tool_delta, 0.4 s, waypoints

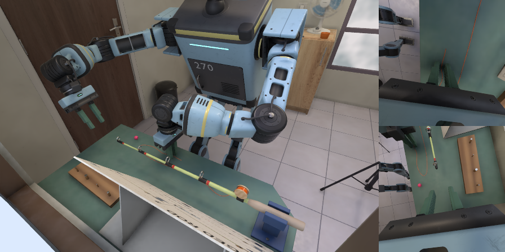R -360 416 582, 40 89 -24, -53 1 -85, 32. L -94 550 540, 0 100 0, -60 0 -80, 14. Base. Camera 562, -3 61 79, 100 5 0

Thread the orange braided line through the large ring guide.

R500500500 L500500503500499500486 B500500500
